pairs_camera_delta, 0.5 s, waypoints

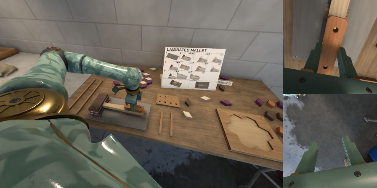R 518 372 206, 0 70 72, 67 -54 52, 48. L -43 70 582, 0 69 72, 22 -70 68, 31. Base. Camera 554, 0 -69 -72

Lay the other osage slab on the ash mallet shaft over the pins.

R: position x=+0 y=+0 z=+0 | L: position x=+1 y=+14 z=+14 grip=-31 | base forward=+0 left=+0 turn_left=+0.0
